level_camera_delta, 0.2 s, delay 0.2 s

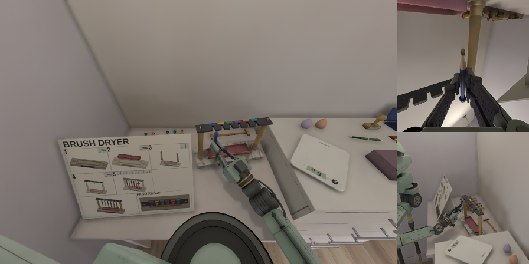R 70 412 335, -59 -25 77, -79 1 -61, 10. Base. Camera 563, 0 71 71, 100 0 0

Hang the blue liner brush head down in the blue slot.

R499502502499499500496 B500500500
